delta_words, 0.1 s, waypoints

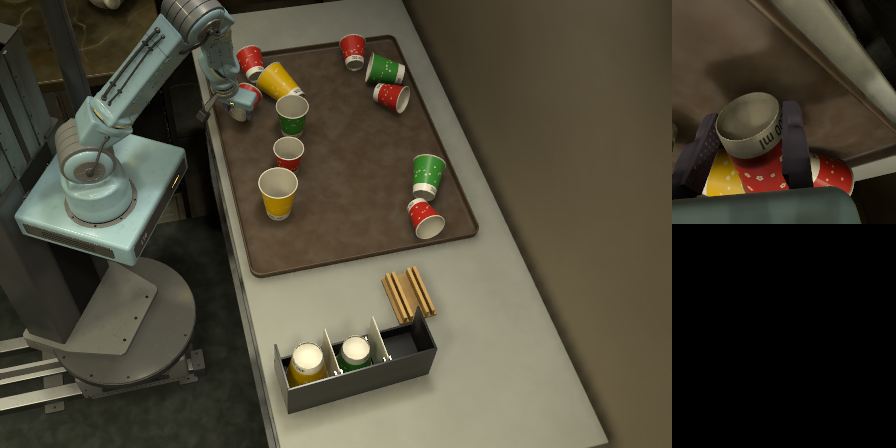R -198 1468 1390, 6 98 16, -94 0 35, 50. Base. Camera 2335, 4 82 58, 100 -5 0

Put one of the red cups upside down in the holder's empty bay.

R right 18 up 107 near 30 tipnear 6 ccw 2 tipright 2 close 1 B499499500
